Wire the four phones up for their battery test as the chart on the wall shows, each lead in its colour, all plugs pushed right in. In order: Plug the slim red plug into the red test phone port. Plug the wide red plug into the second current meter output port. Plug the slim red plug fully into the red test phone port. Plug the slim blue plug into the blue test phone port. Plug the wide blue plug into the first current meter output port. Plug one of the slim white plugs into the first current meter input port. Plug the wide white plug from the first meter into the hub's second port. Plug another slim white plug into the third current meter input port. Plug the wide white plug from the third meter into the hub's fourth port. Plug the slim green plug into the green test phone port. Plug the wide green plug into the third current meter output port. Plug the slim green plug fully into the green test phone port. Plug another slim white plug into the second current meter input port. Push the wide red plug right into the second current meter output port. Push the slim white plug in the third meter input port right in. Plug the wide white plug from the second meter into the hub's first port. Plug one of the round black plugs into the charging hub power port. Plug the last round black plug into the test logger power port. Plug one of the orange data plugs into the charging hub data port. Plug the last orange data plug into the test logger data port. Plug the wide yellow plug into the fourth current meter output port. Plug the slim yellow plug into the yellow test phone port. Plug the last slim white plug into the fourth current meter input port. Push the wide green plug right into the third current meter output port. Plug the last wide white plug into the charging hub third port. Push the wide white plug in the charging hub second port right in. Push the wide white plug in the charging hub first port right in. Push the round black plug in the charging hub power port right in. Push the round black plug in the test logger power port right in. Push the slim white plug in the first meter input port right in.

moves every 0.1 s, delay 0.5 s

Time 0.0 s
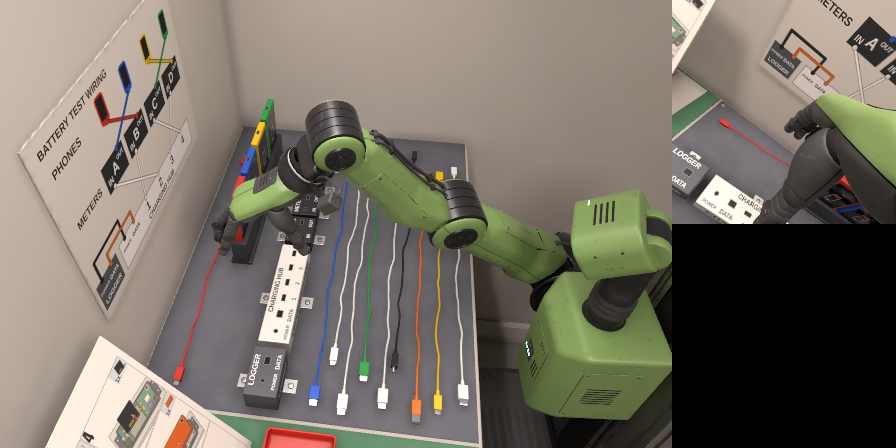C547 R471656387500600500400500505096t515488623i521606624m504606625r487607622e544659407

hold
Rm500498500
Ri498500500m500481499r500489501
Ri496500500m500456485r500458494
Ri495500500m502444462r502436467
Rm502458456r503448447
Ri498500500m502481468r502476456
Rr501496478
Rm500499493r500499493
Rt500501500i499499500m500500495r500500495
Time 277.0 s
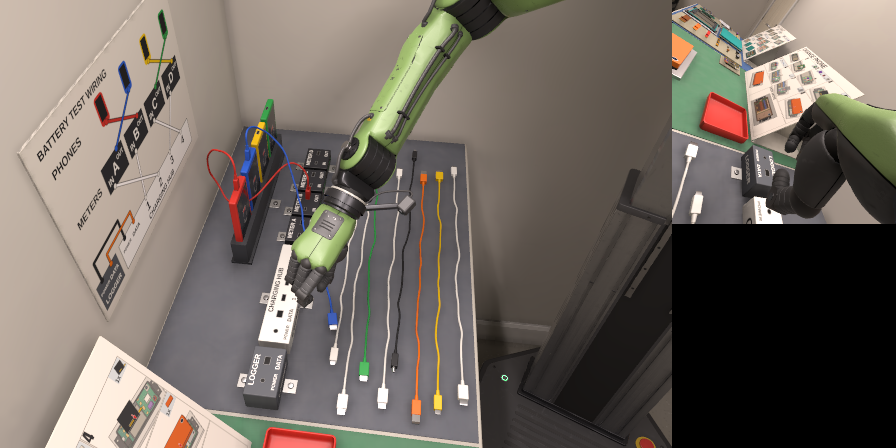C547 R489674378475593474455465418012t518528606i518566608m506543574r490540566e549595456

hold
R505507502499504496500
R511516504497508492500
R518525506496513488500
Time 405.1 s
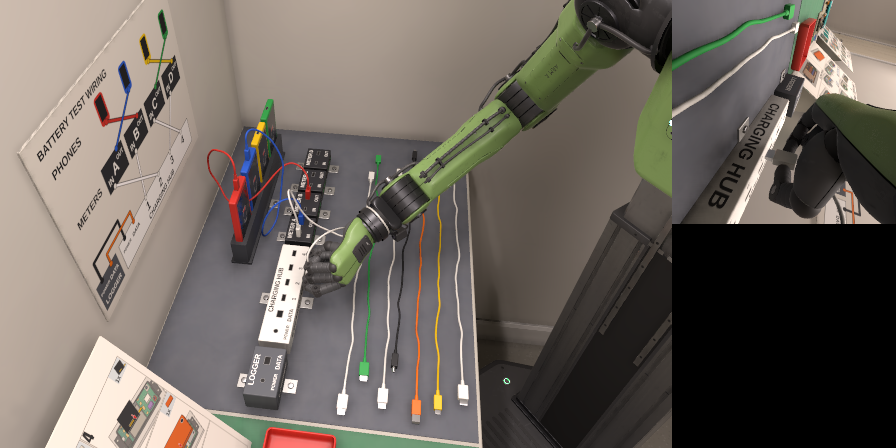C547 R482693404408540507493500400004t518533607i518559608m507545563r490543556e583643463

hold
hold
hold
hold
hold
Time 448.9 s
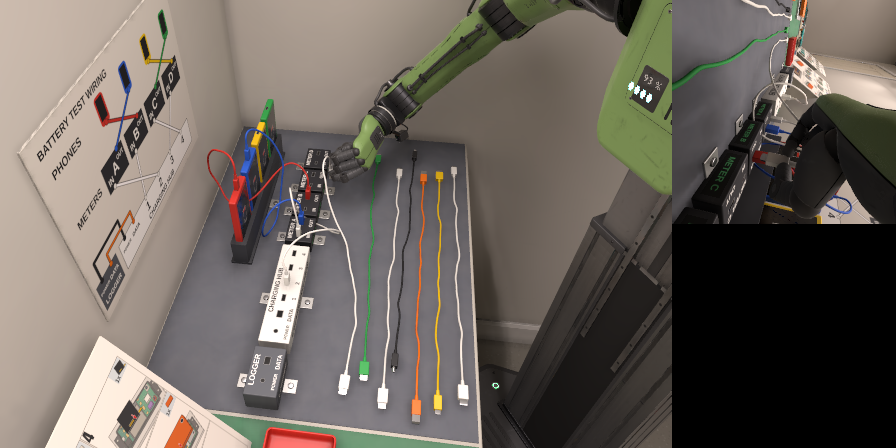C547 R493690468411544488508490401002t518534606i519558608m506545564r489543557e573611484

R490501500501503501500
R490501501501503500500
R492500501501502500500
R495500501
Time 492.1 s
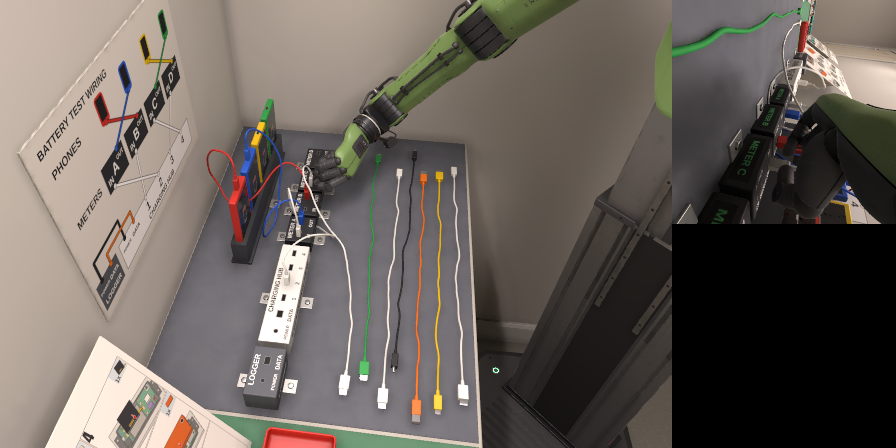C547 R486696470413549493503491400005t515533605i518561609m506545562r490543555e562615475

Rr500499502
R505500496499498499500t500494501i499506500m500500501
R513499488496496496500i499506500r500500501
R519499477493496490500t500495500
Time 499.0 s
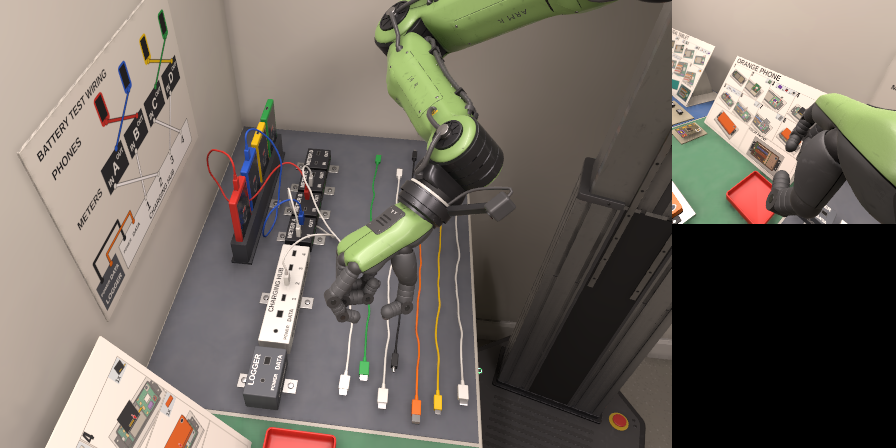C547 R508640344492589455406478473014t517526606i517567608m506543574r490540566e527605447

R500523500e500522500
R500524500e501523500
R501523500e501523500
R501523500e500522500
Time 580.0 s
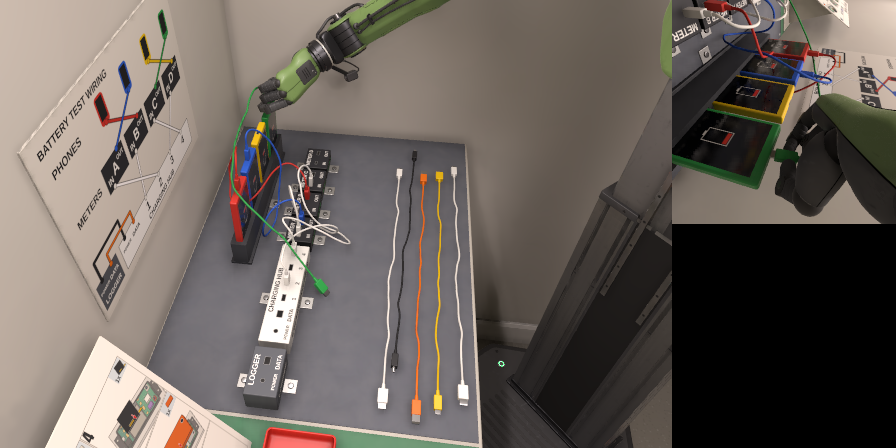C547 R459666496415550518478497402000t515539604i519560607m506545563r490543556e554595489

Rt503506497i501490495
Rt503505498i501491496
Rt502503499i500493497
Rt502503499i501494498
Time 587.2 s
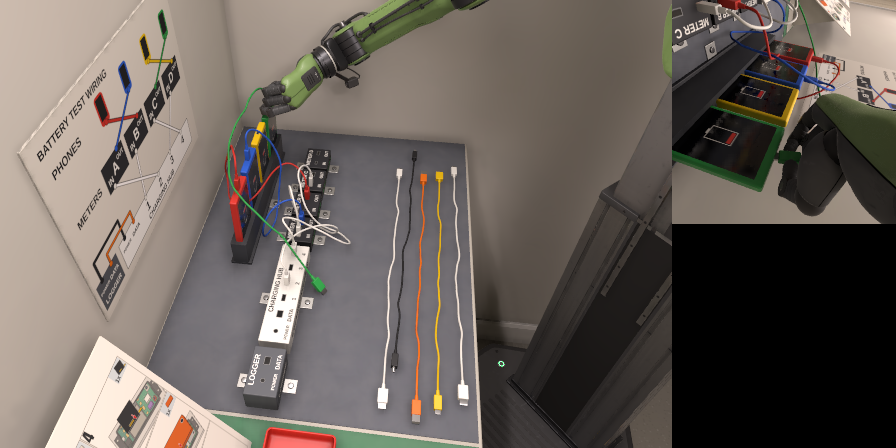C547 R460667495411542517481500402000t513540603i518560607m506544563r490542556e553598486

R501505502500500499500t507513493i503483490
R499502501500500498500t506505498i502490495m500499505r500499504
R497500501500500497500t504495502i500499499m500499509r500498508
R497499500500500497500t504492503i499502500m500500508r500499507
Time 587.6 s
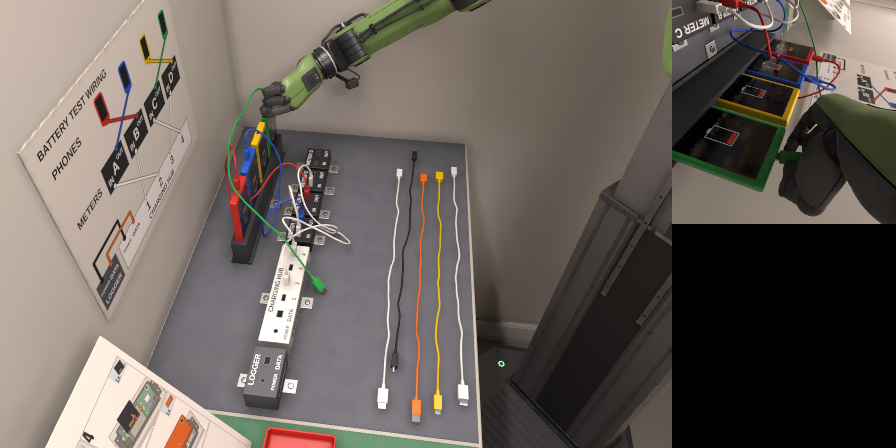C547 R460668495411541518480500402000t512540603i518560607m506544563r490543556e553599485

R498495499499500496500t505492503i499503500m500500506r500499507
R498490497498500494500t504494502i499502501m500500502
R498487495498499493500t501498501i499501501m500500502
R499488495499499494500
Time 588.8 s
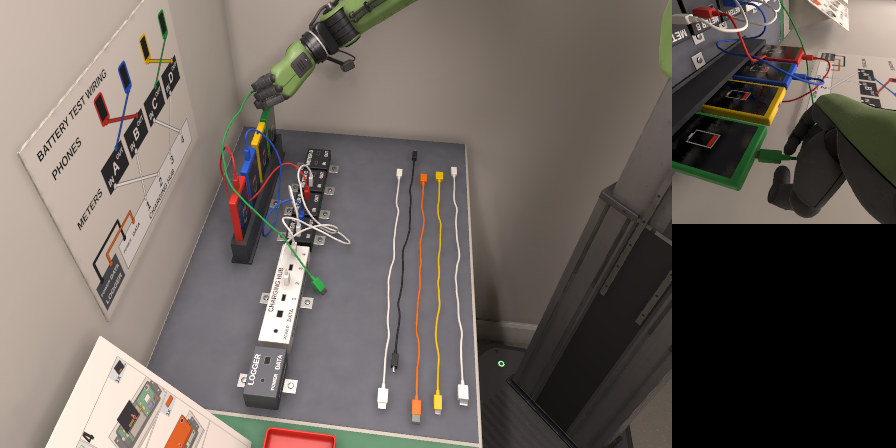C547 R458663494418555516481500402007t518531607i518563608m506543574r490540566e553589493

hold
R498499498500500501500
R497498496
hold
R499499499
hold
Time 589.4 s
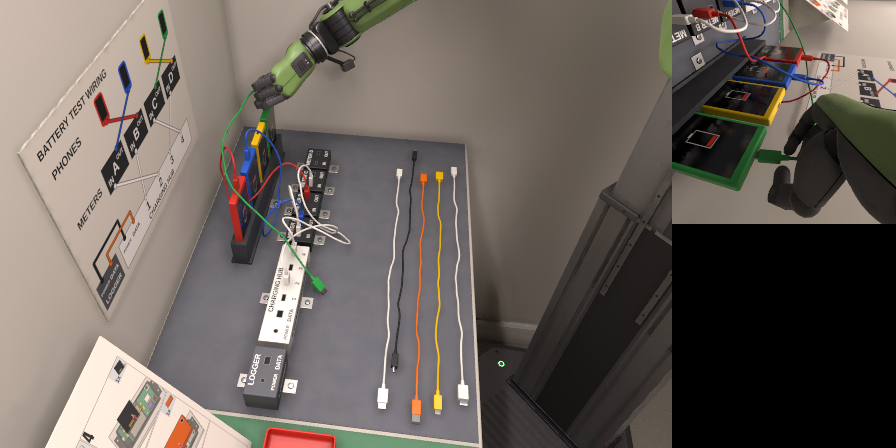C547 R458663493418555516481500402007t518531607i518563608m506543574r490540566e553589493

hold
Rt500504500i501495500
Rt500505500i501494500
hold
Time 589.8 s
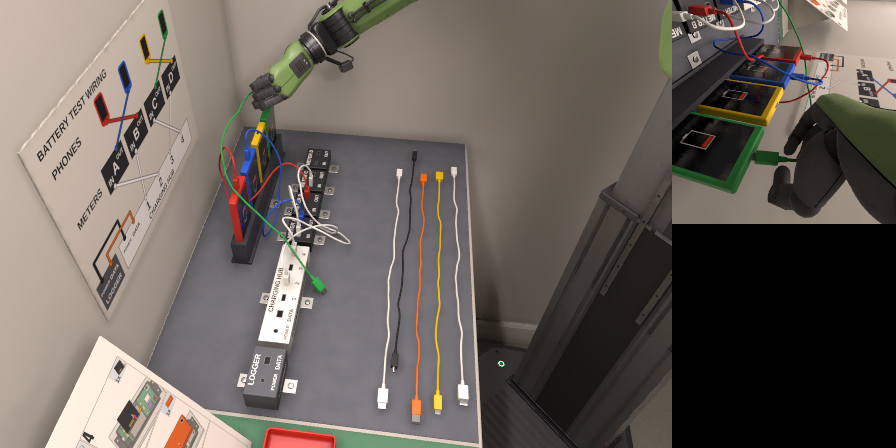C547 R457662493417554516482500402007t518531607i518563608m506543574r490540566e553589493

Ri501494500
Ri501494500
Rt500501499i501494499
Rt500502499i500499499
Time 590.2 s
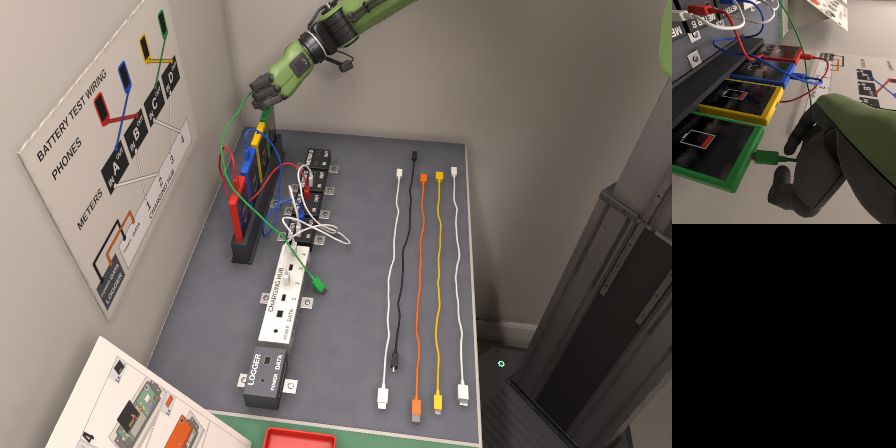C547 R457662493417554516481500402006t518532607i518562608m506543574r490540566e553589493

Rt500500499i500498498
Rt501504497i501494496m500500498r500500498
Rt501508495i502490494m500500497r500500497
Rt501510494i502489493m500500497
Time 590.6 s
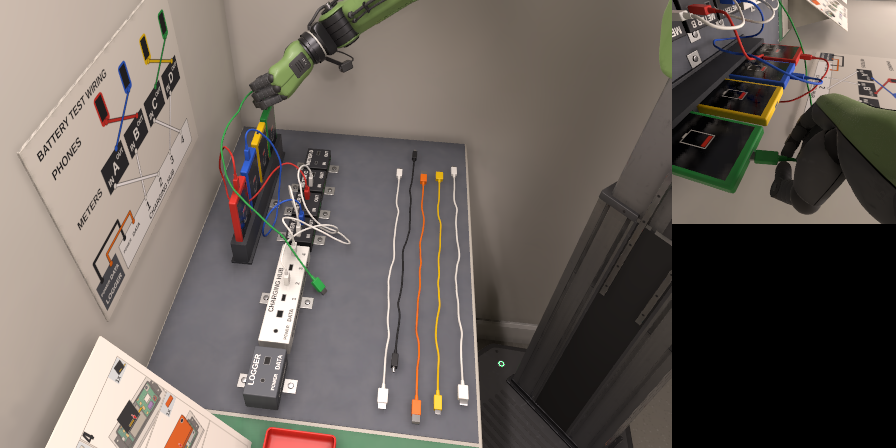C547 R457662493417554516481500402000t518536607i519555609m506543574r490540566e553589493

Rt501510495i502490494m500500497r500500497
Rm500500497r500500497
Rm500500497
Rm500500497r500500497
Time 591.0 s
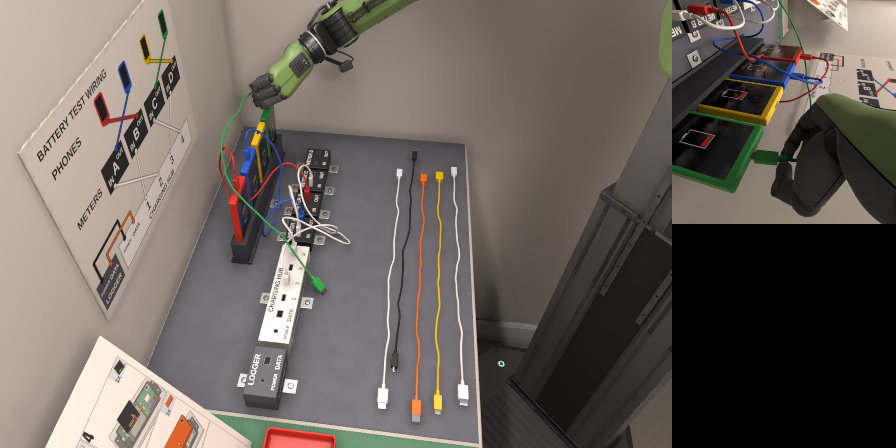C547 R457662493417554516481500402000t518536606i519553608m507543574r490540566e553589493

Rt501508497i502492496m500500497
Rt500505498i501494497m500500497r500501497
R501500501t500504499i501495498m500500497r500501497
R503500503m500500497
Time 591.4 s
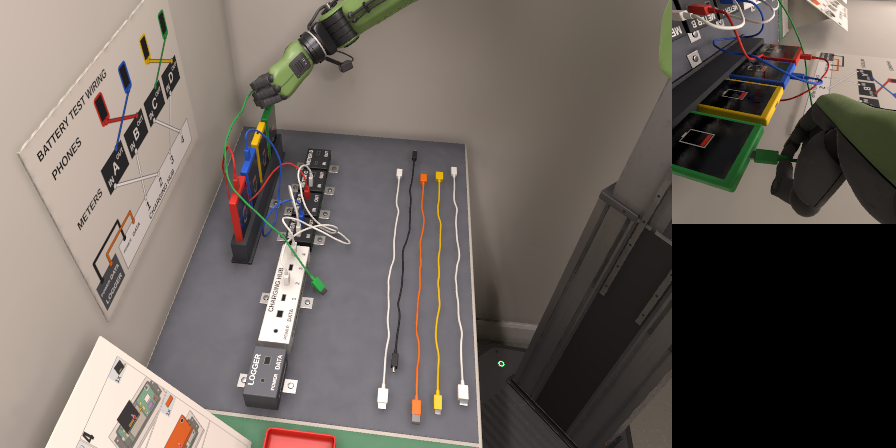C547 R457662493417554516481500402000t518538605i520551606m507544570r490540562e553589493

R503500504t500505498m500501498r500501498
R503501504500500500500t500506498i501494497
R503502504t500507497i501493496m500501499r499501499
R503503503t501509496i502492495r499501499
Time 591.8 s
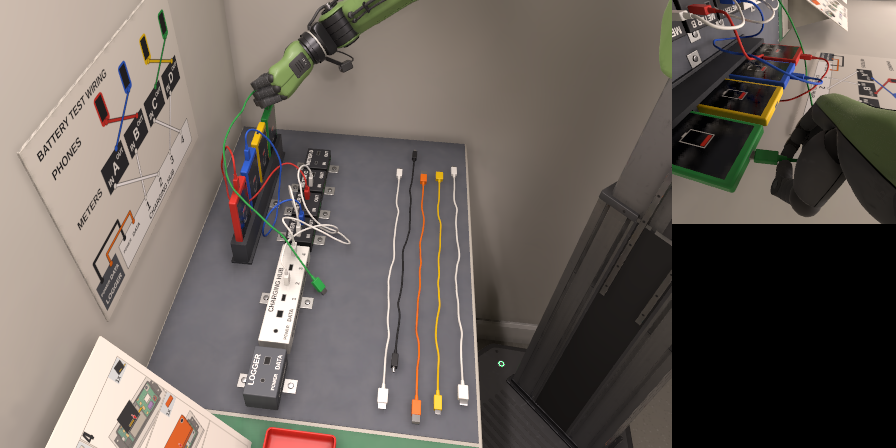C547 R457662493417554516481500402000t518537605i519551607m507544566r490541559e553589493

R502504503500501500500t501510495i502490494
R502505503t501511495r500501500
R502506503500501501500t502511494i503488492
R501505502500501501500t502510495i502489493
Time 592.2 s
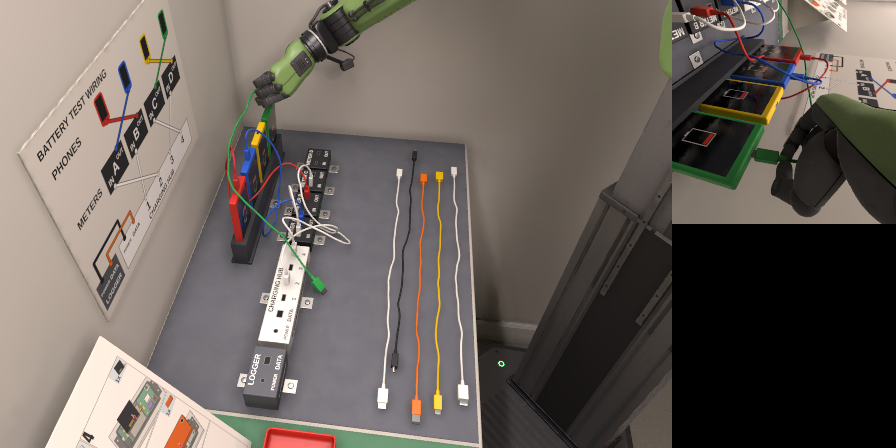C547 R458662494417554515482500402000t518537606i519551607m507544563r490542556e553589493

R501503501t502511494
hold
R501501500i502489492
hold
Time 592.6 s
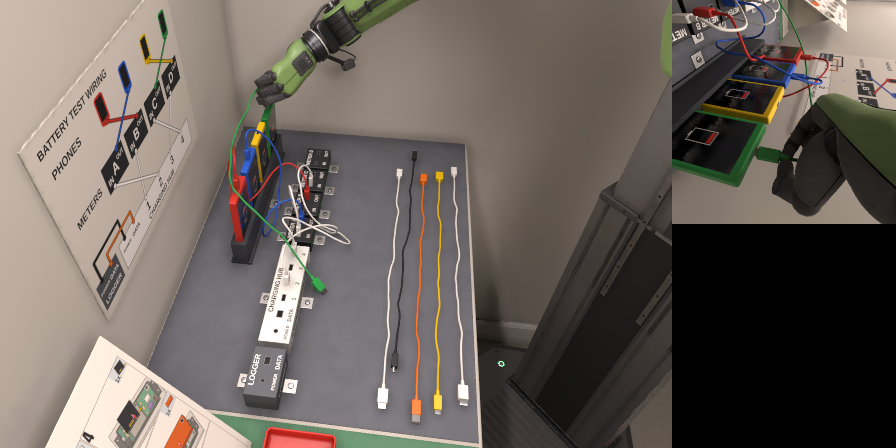C547 R458663494417554516481500402000t517540604i520549607m507545562r489543555e553589492

Rt502511494
Rt501507497i501494495m500499503r500499502
R501500500500500500500t501498501i499505499m500498507r501497506
Rt500492501i498513500m500499507r500499507
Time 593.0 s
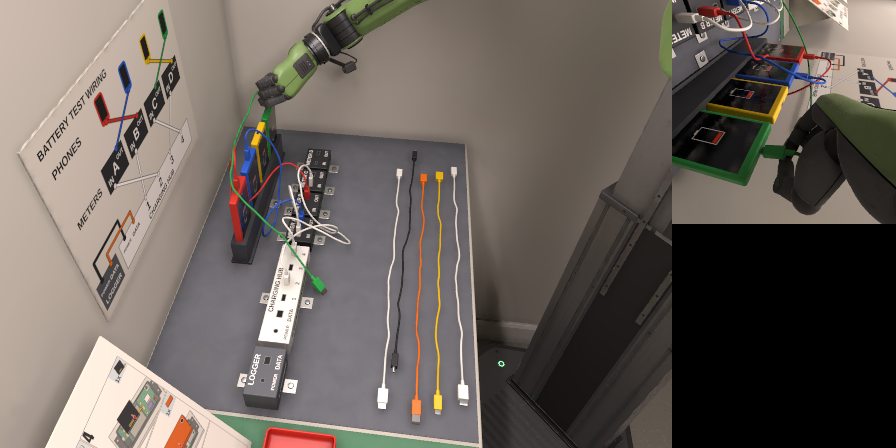C547 R459664495417553516481500402000t517540605i520549607m507545562r490543556e554590492

R501501500t501491502m500498509r500497507
R502502500500500500500i498509501m499500505r500499505
R503503500t500497500i499505500m499500505
R503504500m499501505
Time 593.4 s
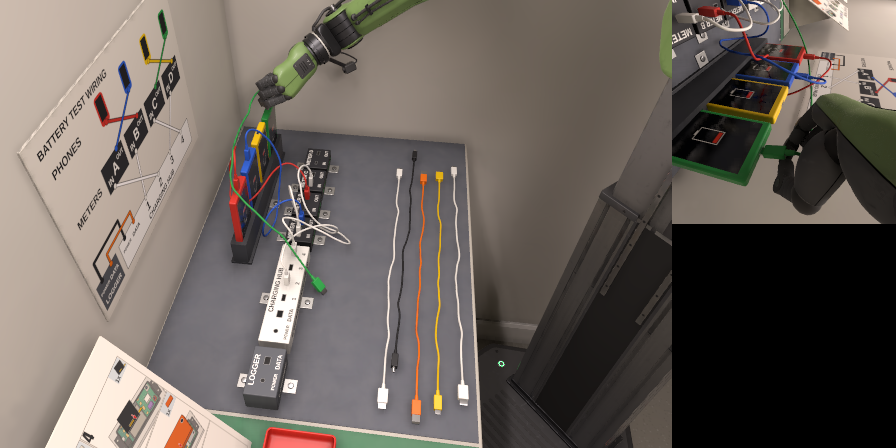C547 R459664495417553516481500402000t517540605i520549607m507545562r490543556e554590492

R503505500i500501500m500501506
R502505501i500499500
Ri500498500
Ri500497499
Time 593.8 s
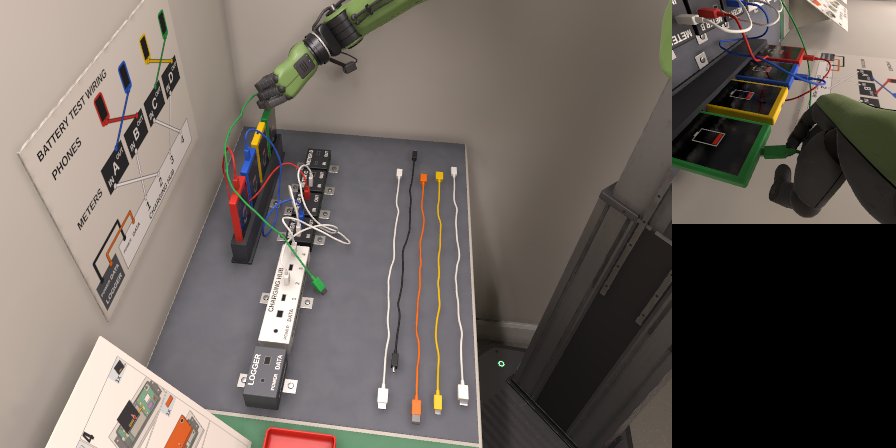C547 R459664495417553516481499402005t518532607i518562608m507543572r490540564e554590492

hold
Ri500496499m499500500
R500501502
R500500502500499501500i501496499m500500499
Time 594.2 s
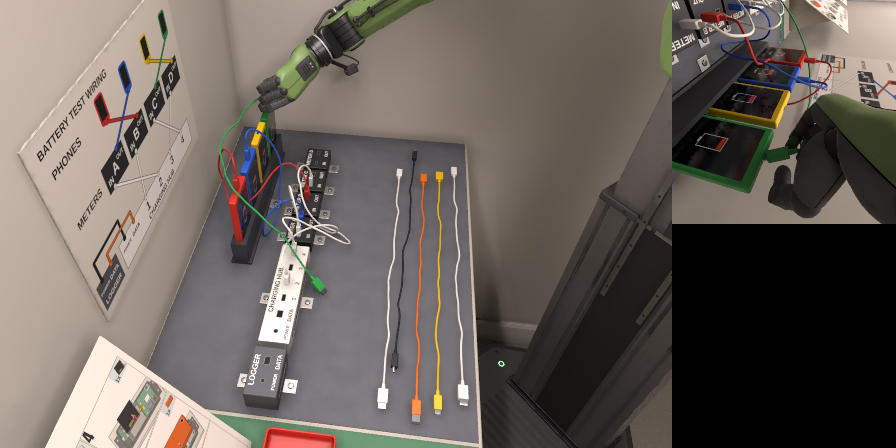C547 R460665494417553516481499402008t517531606i517565608m506544577r490540566e554591492

R500499503500499502500m500500499
R499499503501499502500i501496499m500500498
R499499502
R499499502
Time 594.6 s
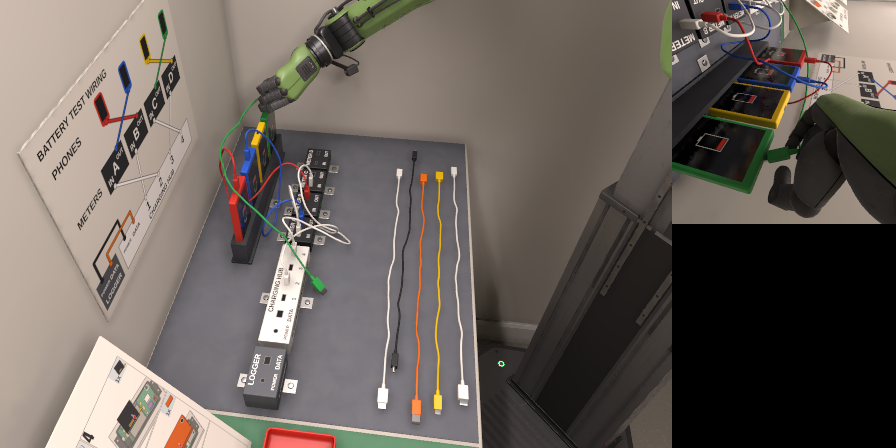C547 R460665494417553516481499402008t517531606i517565608m506544577r490540566e554591491

hold
Ri500498498
hold
Rm501500501
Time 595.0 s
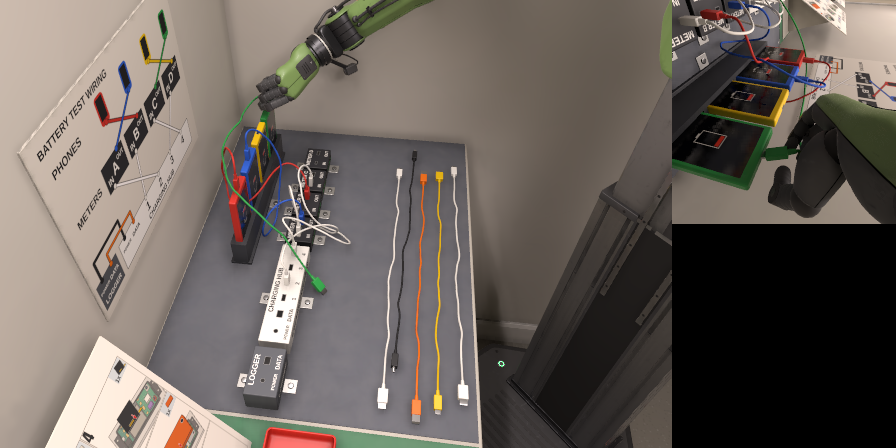C547 R459664495416552514483499402007t517531606i518563608m506544575r490540566e554591491

hold
Ri500498499
R501501499m500500501
R501501497500499501500
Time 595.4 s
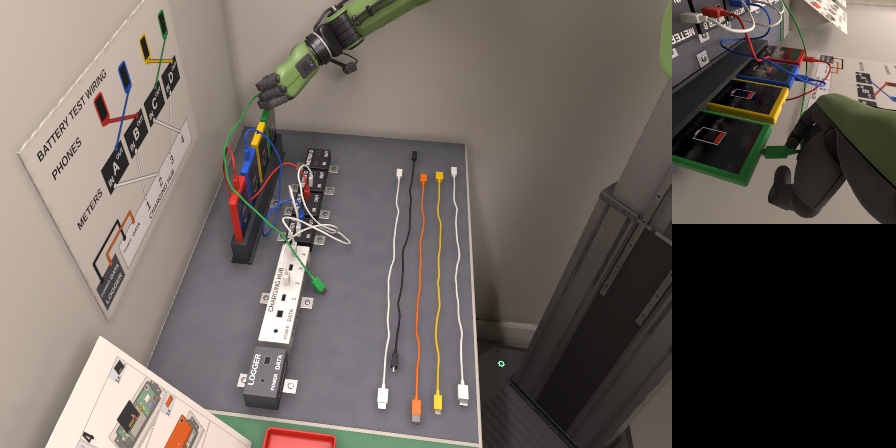C547 R459664495415551515483500402006t517531606i518562608m506544574r490540566e554591491

R501501497
R501501497500499501500
R501502497m499500501
R502503498
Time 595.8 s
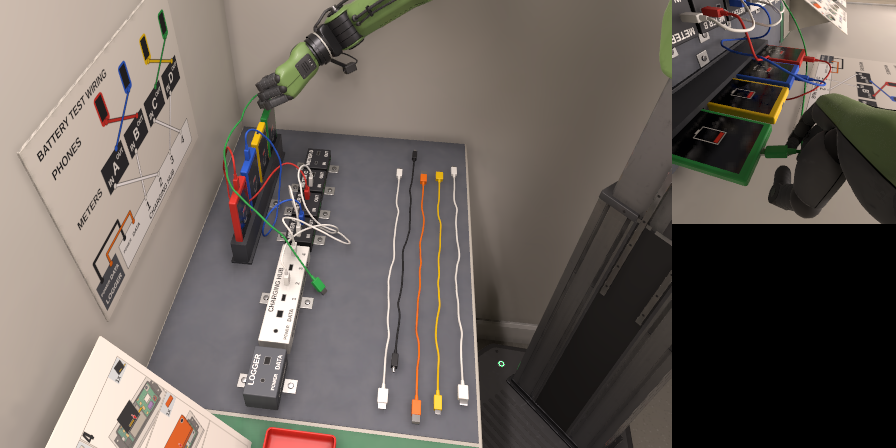C547 R459664495415551515482500402007t517531606i518563608m507543574r490540566e554591491

R501503500501500501500
R501503501501500502500i500499499m500500501
hold
R500502502
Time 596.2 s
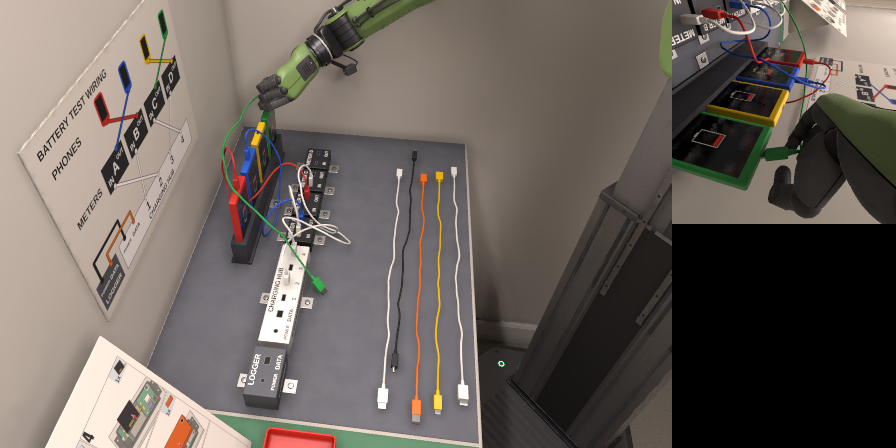C547 R459664494415551514484499401006t517531606i518562608m507543574r490540566e554592491

hold
hold
Ri499500500
hold
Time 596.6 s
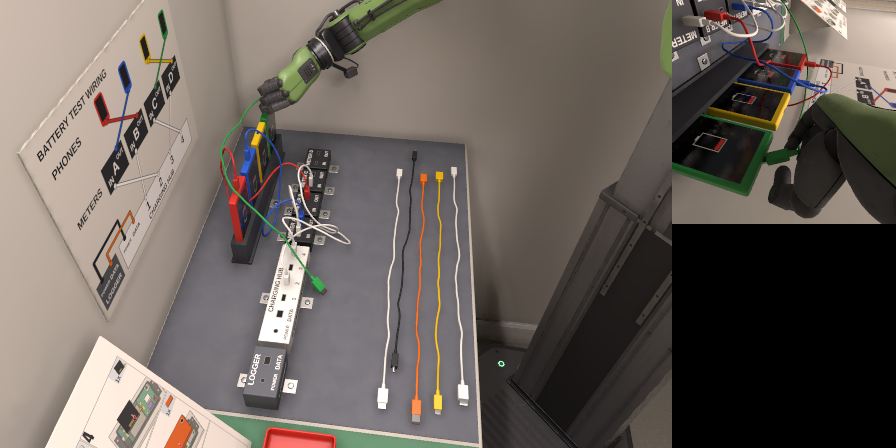C547 R460665493414549514484500401006t517531606i518562607m506543574r490540566e554593490

hold
Rm500500501
hold
hold
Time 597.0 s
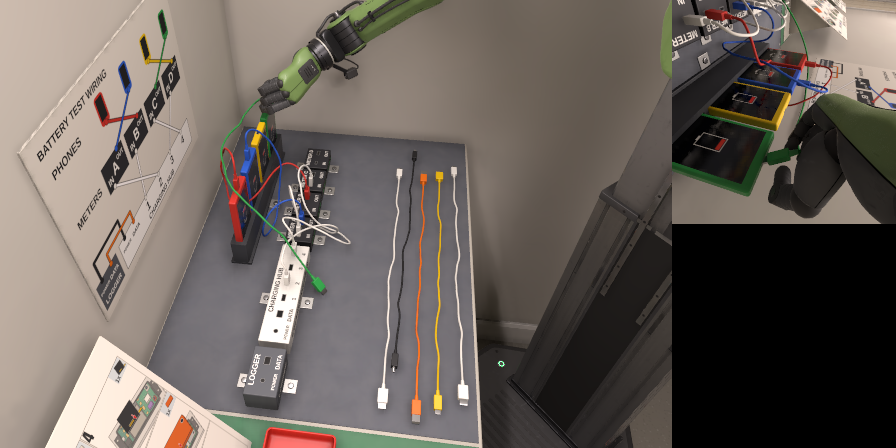C547 R460665493414549514484500401006t517531606i518562607m506543574r490540566e554593490

hold
Rt500505500i500500501
R500500501i500500501m500499500
R499500502i500501500
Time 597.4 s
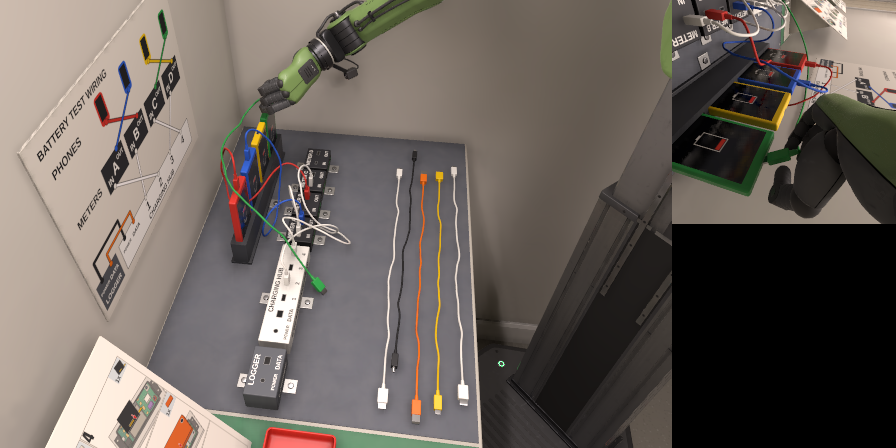C547 R460665493414549514484500401007t517531606i518563607m506544574r490540566e554593490

Ri500500499
hold
Rt500497500
Rt501500499i501496499m500500499r500500499
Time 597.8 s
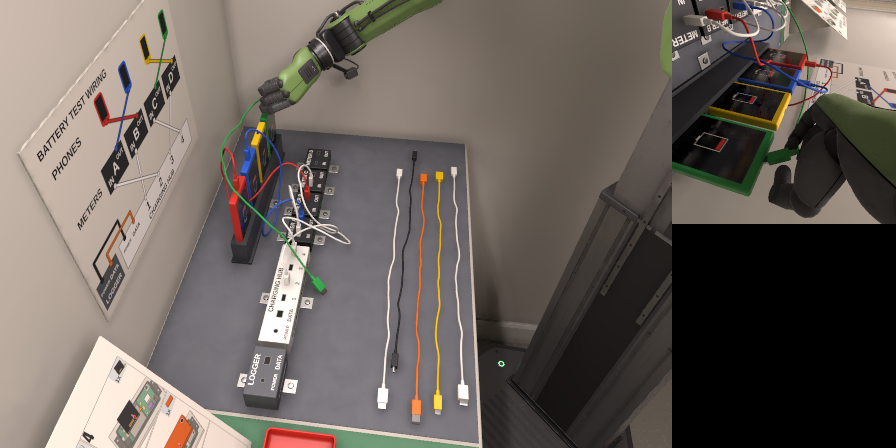C547 R460665493414549514484500401005t517533606i518563608m506544575r490540566e554593490

R499501502t501504497i501493497m500500497r500500497
Rt501508496i502491496m500500497
Ri501492497m500500497r500500497
R500501501i501493497m500500497r500500497
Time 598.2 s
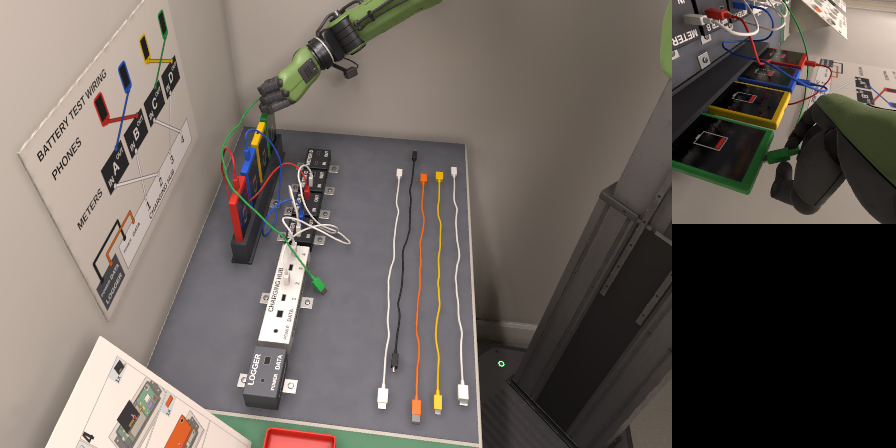C547 R460665494414549514484500401002t517536606i518563608m506543574r490540566e554593490

Rm500500497
R500501501500500500500t501506497i501493497m500500497r500500497
Rt501507497m500500497r500501497
Rm500500497
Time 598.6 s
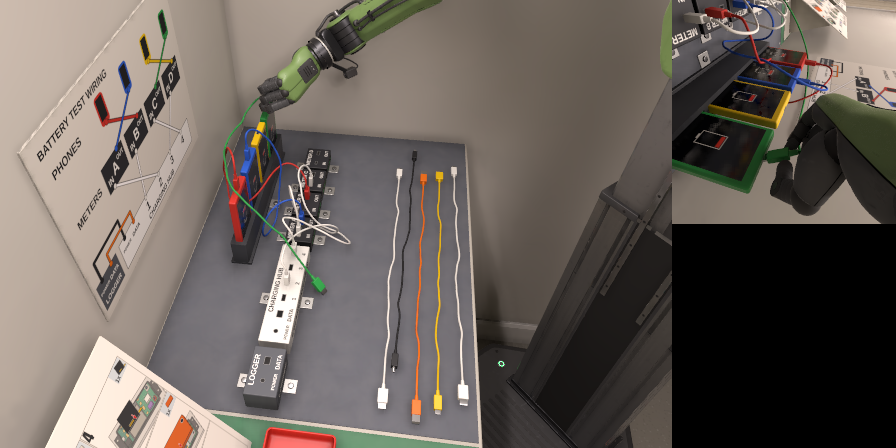C547 R459665494414549514484500401000t518537604i519560606m506544571r490540563e554593490

Rt501506498i501495498m500501497r500501498
Rt501505498i501495498r500501498
Rt501505498
Rt501505498i501495499r500501499
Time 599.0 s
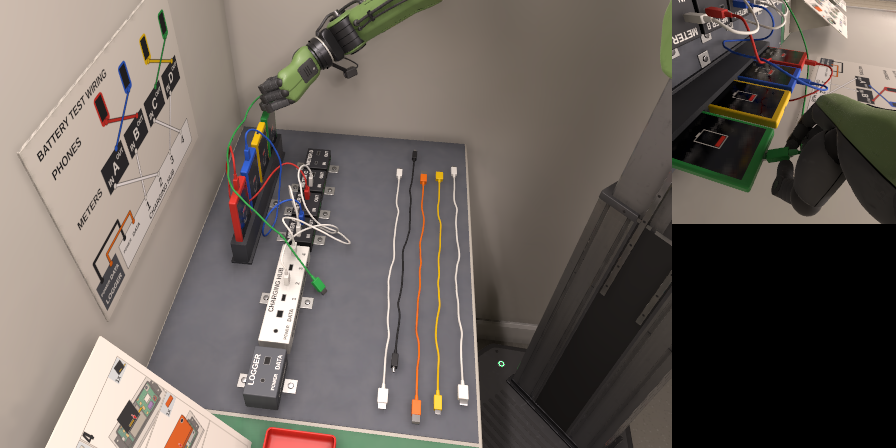C547 R459665494414549514484500401000t517538604i519557606m506544566r490540560e554593490

Rt502506498r500501499
Rt500500503i499499503m500498512r500498510
R499500501500501500500t500502502i499498502
R498500501t500503501i500497501
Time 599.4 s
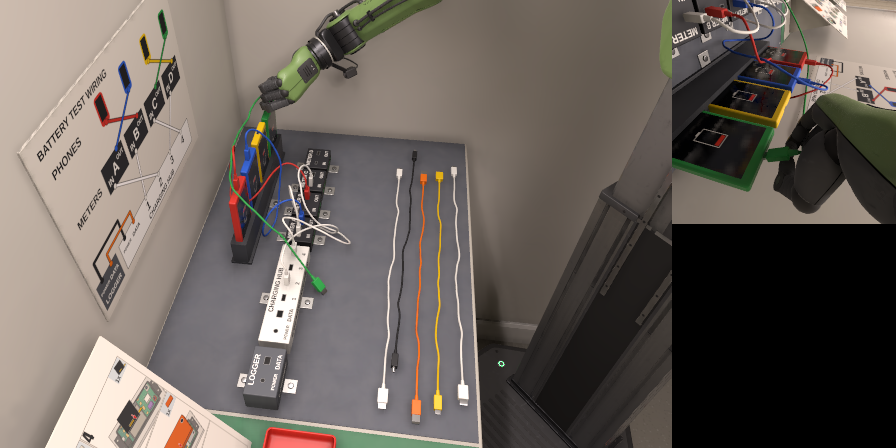C547 R459665494414549514484500401000t517542604i519554605m506545562r490542557e554593490

R497501502500501501500t501505499i501494498
R497501502500502501500t501505499
R497501502501502501500t501502498i501498498
R497501502501502501500t501506496i501494496m499500500r500500499
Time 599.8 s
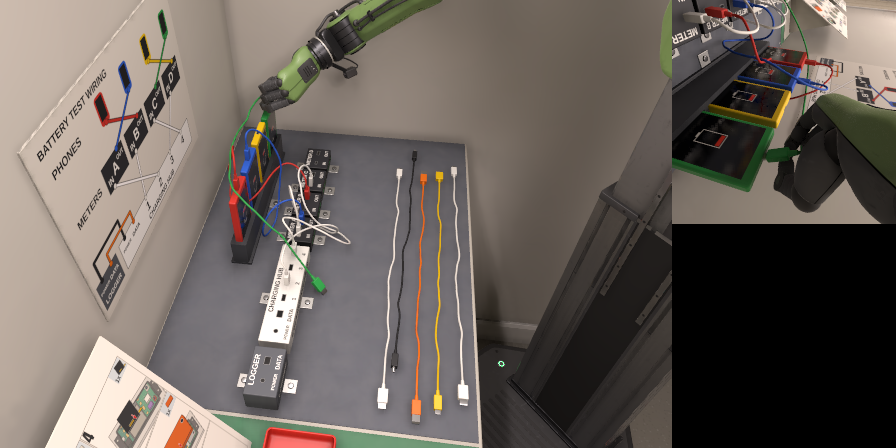C547 R459665494414549514484500401000t517542606i519554608m507543567r490540561e554593490

R497502502500502501500t502509494i502491494m500500497r500500497
R497503502500502501500t502511493i502489493
Rm500500497r500500497
Rm500500497r500500497
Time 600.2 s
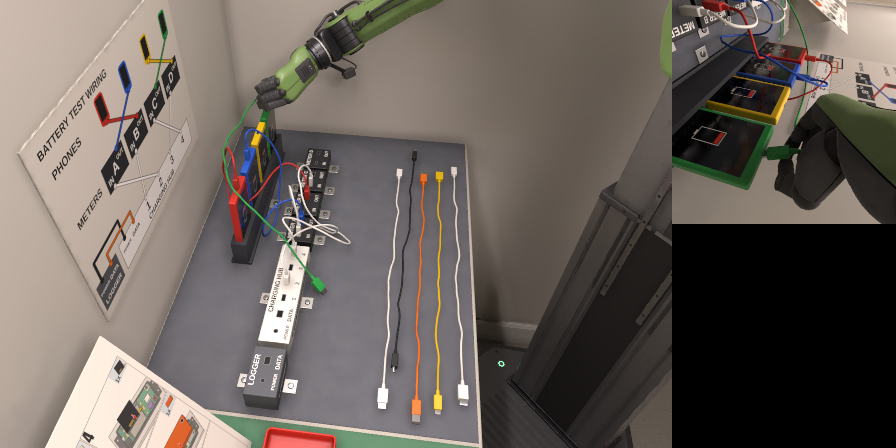C547 R458664494414548516482499402000t517543608i519553609m507543573r490540566e553594490

Rm500500497r500500497
Rm500500497r500500497
Rm500500497r500501497
R500500500m500500497r500501497
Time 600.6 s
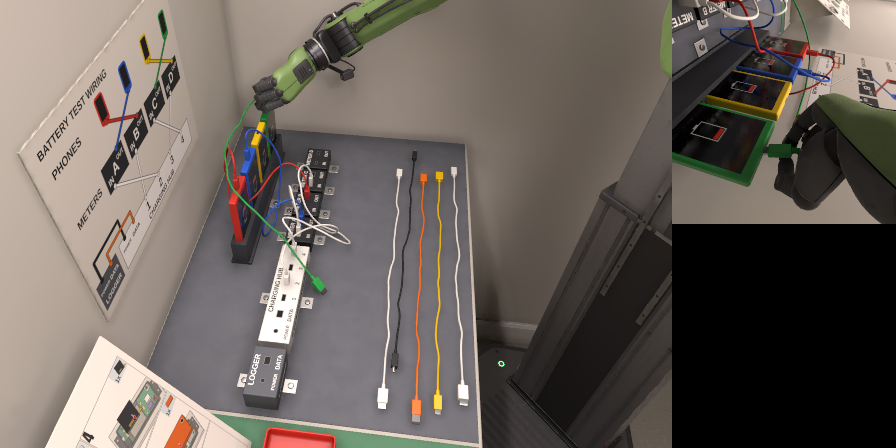C547 R457665495413547518480499402000t517543607i520553609m506544570r490540563e553594489

Rm500500497
Rm500501498r500501498
hold
R500501500r500501499
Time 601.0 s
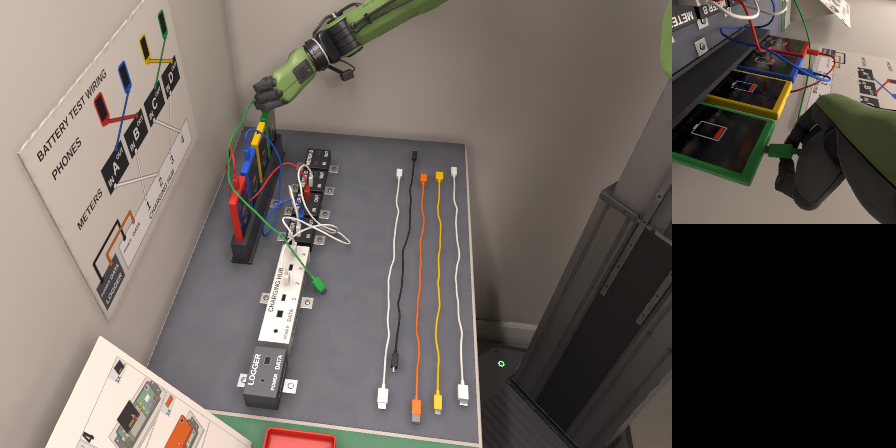C547 R457665495414547518479500402000t516543607i519553609m506544566r490540560e553595488

Rr500501499
Rr500501499
hold
hold
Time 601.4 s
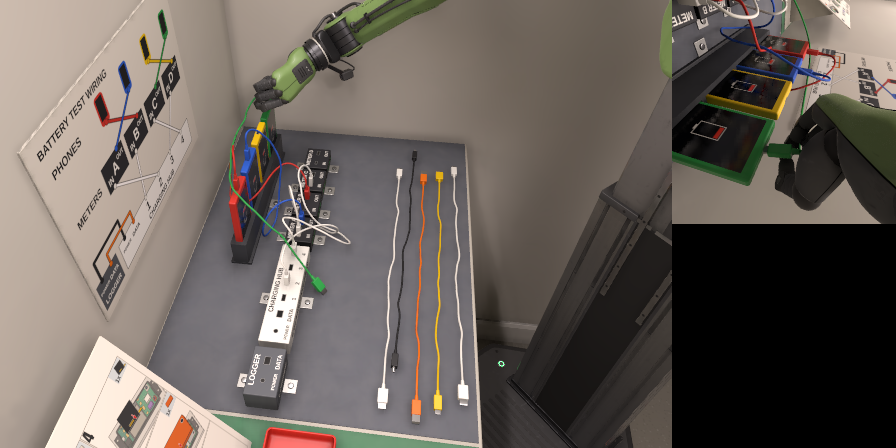C547 R457665495414547518480500402000t516543607i519553609m506545563r490542557e553594489

hold
hold
hold
hold
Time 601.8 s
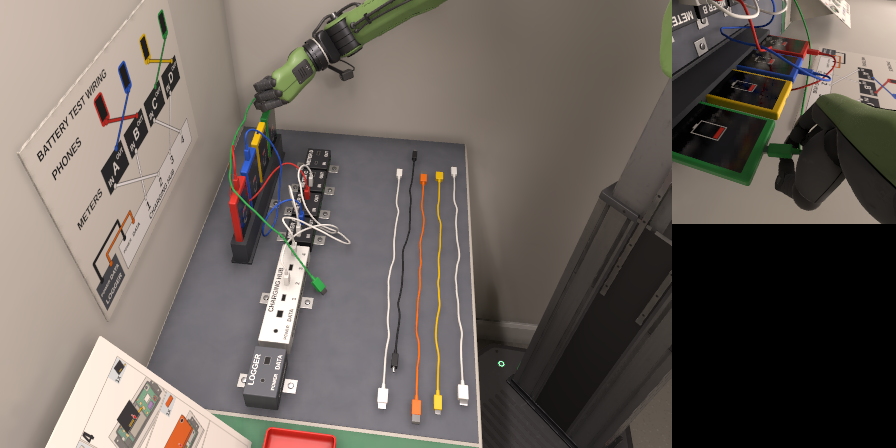C547 R457665495414547518479500402000t516543607i519553609m506546563r490543556e553594489

hold
hold
hold
hold
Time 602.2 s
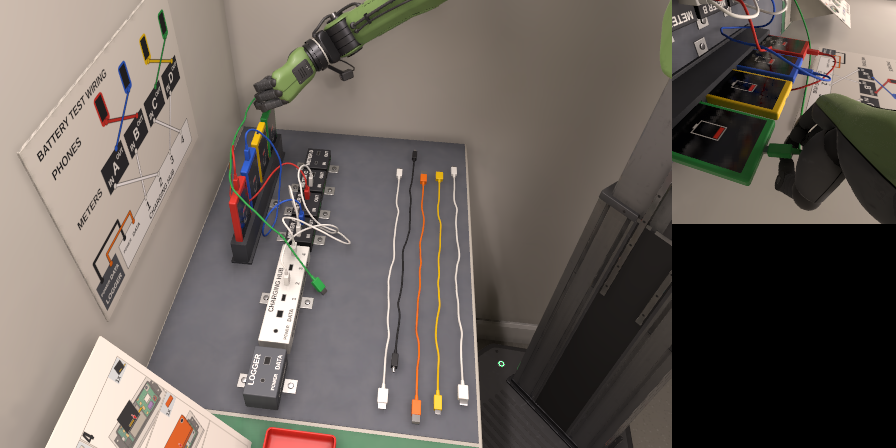C547 R457665495414547518479500402000t516543607i519553609m506546563r490543555e553594489

hold
hold
hold
hold
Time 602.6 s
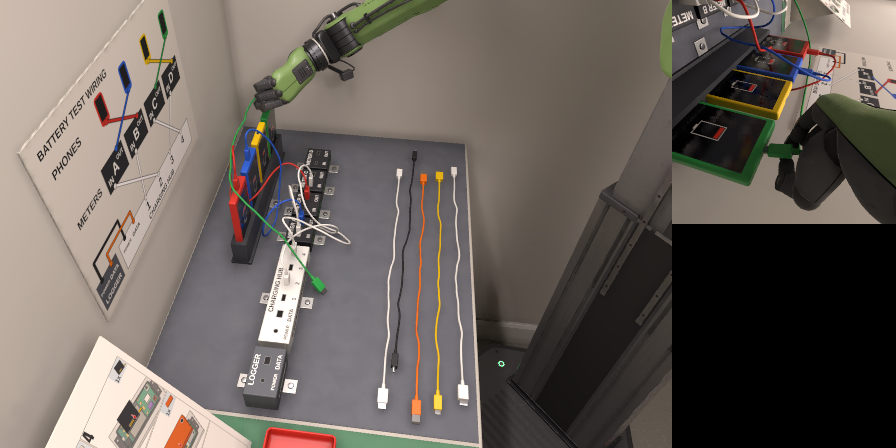C547 R457665495414547518479500402000t516543607i519553609m506546563r490543555e553594489

hold
hold
hold
hold
hold
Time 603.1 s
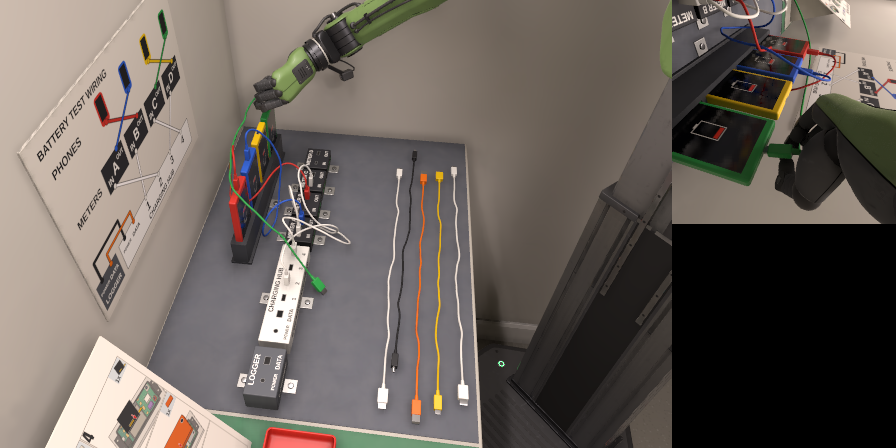C547 R457665495414547518479500402000t516543607i519553609m506546563r490543555e553594489

hold
hold
hold
hold
